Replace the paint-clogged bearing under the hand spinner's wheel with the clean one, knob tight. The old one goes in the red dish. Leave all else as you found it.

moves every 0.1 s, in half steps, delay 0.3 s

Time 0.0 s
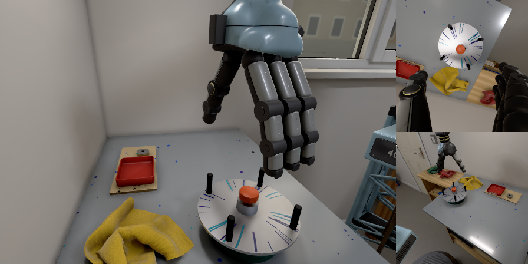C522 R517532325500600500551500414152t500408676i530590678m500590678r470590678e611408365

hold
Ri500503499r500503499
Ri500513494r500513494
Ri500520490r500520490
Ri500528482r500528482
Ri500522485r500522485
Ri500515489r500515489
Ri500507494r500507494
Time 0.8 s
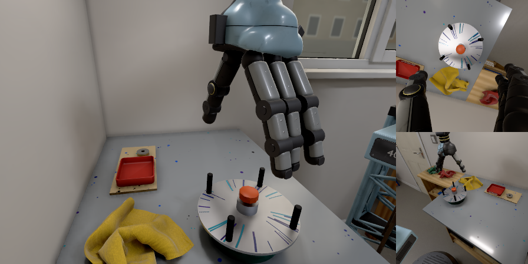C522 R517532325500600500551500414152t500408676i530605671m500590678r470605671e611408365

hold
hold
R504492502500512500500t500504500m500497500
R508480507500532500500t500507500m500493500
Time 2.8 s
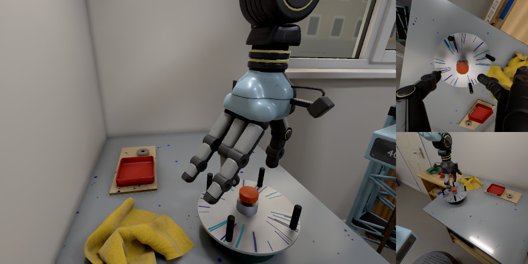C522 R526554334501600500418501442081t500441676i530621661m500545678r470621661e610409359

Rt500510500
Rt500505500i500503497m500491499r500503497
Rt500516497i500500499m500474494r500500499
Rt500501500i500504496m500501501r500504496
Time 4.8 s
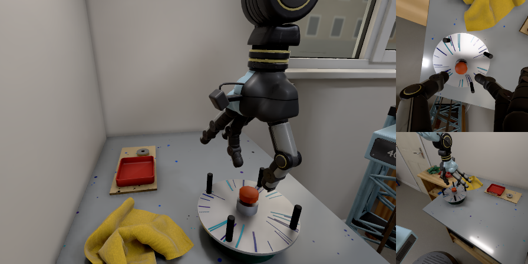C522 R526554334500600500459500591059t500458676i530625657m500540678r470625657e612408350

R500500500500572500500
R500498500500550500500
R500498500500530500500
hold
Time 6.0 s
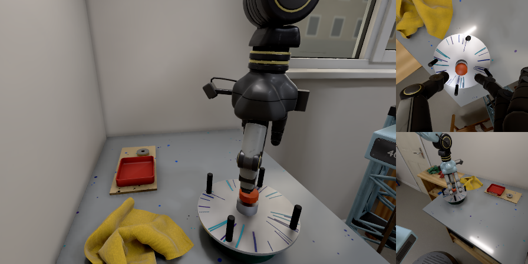C522 R526555334500600500539500592058t500458676i530625657m500539678r470625657e613409344

R500536500t500505500m500495500
R500524500t500505500m500495500
R500514500t500505500m500495500
Rt500505500m500495500
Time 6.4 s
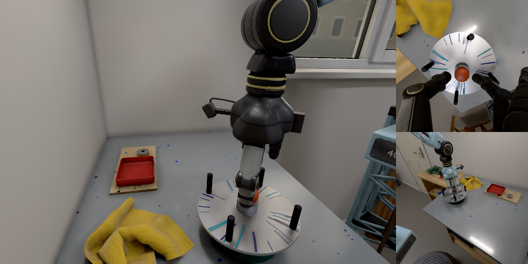C522 R526564333500600500539500592046t500464676i530625657m500533678r470625657e608411342

R502502500t500505500m500495500
Rt500500499m500495500
Rt500507498i500498501m500489497r500498501
R500500500t500522492i500495504m500467486r500495504
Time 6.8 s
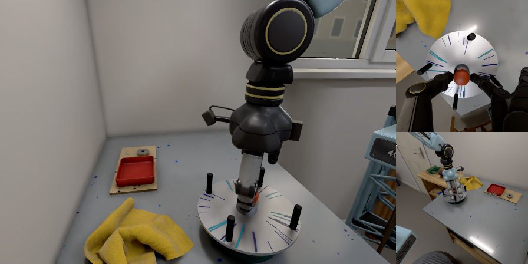C522 R527567333500600500539500592035t500469676i530625657m500527678r470625657e605413341

Rt500536484i500493506m500450471r500493506
R500500500500498500500t500538482i500492506m500447467r500492506
R500498500500494500500t500538482i500492506m500446466r500492506
R500498500500488500500i500492506r500492506
R500498500500478500500i500492505r500492505
R500496500500464500500i500492505r500492505
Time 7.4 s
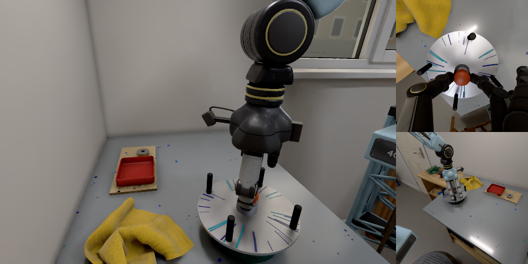C522 R526567333500600500538500592030t500472675i530617663m500525678r470617663e605413341

R502496500500444500500i500492505r500492505
R502496502500428500500i500492505r500492505
R502496502500414500500i500492505r500492505
R500496500502404500500i500492504r500492504
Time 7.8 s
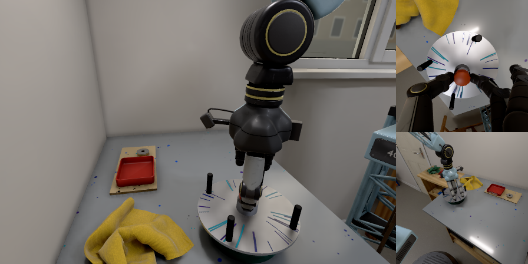C522 R526567333500600500525500597030t500472675i530608669m500525678r470608669e605413342

R500496500500398502500
R500496500500398502500
R500496502500400500500t500536483i500497501r500497501e493498536
R500496502502400500500
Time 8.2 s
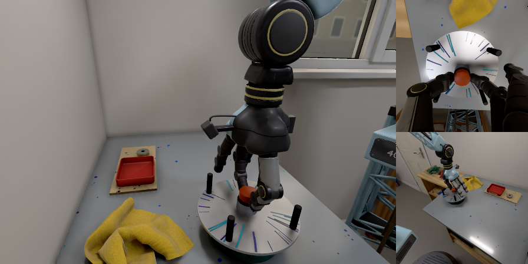C522 R526567333500600500459500591030t500472675i530598675m500525678r470598675e603412348

R500496502500400500500
R502496500500400500500
R502496500500400500500
R502496500500400500500
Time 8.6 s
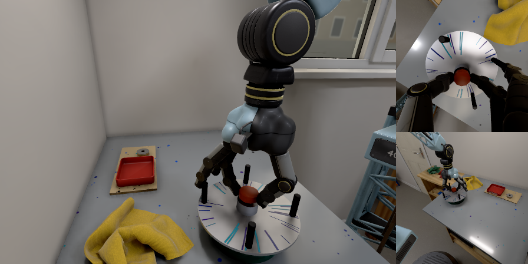C522 R526567333500600500414500551030t500472675i530596676m500525678r470595676e602412353

R502496500500400500500
R502496502500400500500
R502496502500400500500e493502536
R502496500500400500500
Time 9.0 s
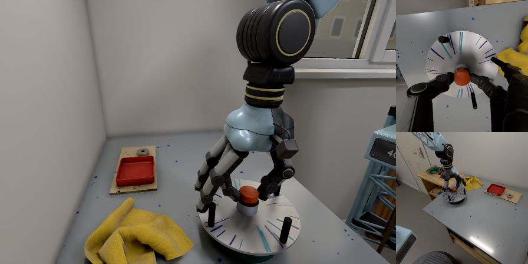C522 R526567333500600500404500474030t500472675i530595676m500525678r470594676e600413360

R502496500500400500500
R502496500500400500500
R502496502500400500500
R502496502500400500500
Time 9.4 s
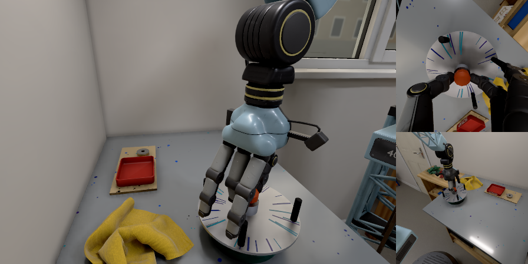C522 R526567333500600500437501422030t500472675i530595676m500525678r470594676e599413365

R502496502500400500500e493508544
R502496502500398500500
R502498502500396500500
R502498502500396500500
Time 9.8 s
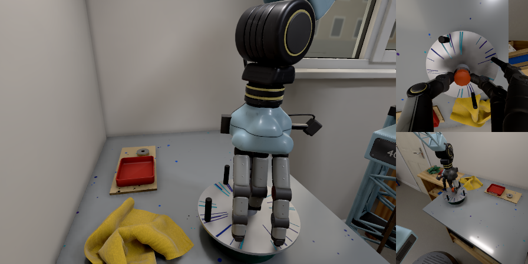C522 R526567333500600501503501400030t500472675i530595676m500525678r470594676e597414371

R502496502500396500500
R502498502500398500500
R502498504500408500500
R502498504500422498500
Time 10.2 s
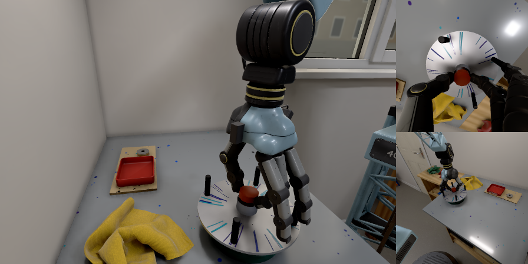C522 R526567333500600500575501434030t500472675i530595676m500525678r470594676e594417382

R502498504500444498500
R502498504500464500500
R502496504500484500500
hold
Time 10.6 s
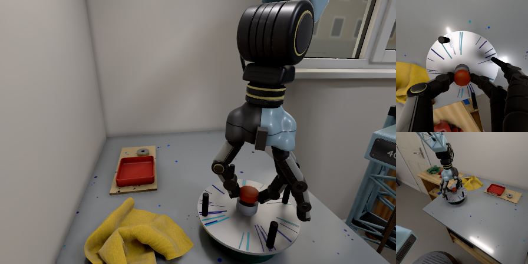C522 R526567333500600500599500484030t500472675i530595676m500525678r470594676e592420388

R502498504
hold
Rt500528489m500456477
Rt500510497i500499500m500483495
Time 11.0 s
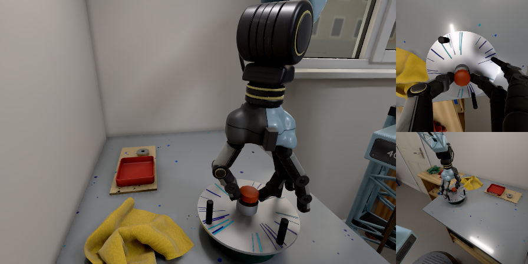C522 R526567333500600500600500501030t500472675i530595676m500525678r470594676e591421390

R502500504500504500500t500499500i500501500m500500501
R502500504500512500500i500501500m500501500
R502502504500520500500
R502502502500540500500t500500499i500499500m500500499
R502500498500560498500t500498499m500502499
R500500498500584498500t500493500i500509495m500507499r500510495
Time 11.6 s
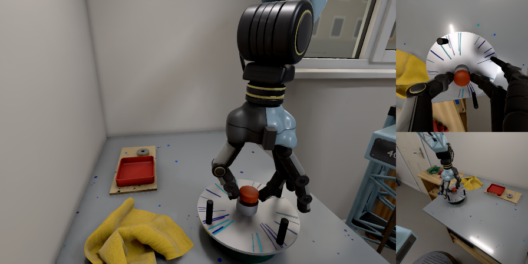C522 R526567333499600500600501494035t500470675i530596676m500528679r470594676e592420390

R500500498500598500500t500492501i500520489m500508500r500520489
R500500500500604500500i500520489m500505500r500520489e515484459
R502498500500602500500t500498501i500516490r500519488
R500498502500602500500i500512491r500512490
